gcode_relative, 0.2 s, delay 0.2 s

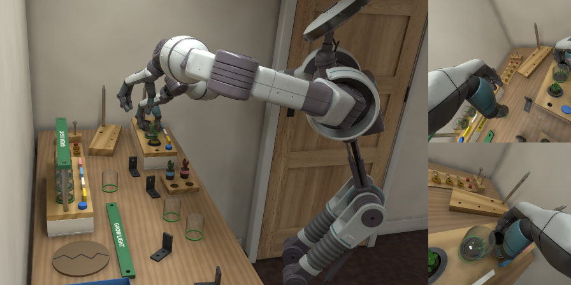R 798 -199 959, 1 -3 -100, 94 -35 2, 43, tips 22 25 153, 34 89 155, 9 89 155. L 763 112 1153, 0 0 -100, -98 18 0, 56, tips 21 -19 153, 34 -96 154, 9 -96 155. Base. Camera 326 1684 1732, 8 -92 -39, -99 -13 9

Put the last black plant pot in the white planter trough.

T1 G91 G1 X0.0 Y0.0 Z0.0 A0.0 B0.0 C0.0 S47.1
T1 M100 (thumb) -0.2 -2.4 0.2
T1 M100 (index) 0.1 1.9 0.6
T1 M100 (middle) 0.0 2.2 0.1
T2 G91 G1 X-28.8 Y1.5 Z-35.1 A-0.1 B0.3 C-3.0 S48.8
T2 M100 (index) 0.0 -1.0 0.5
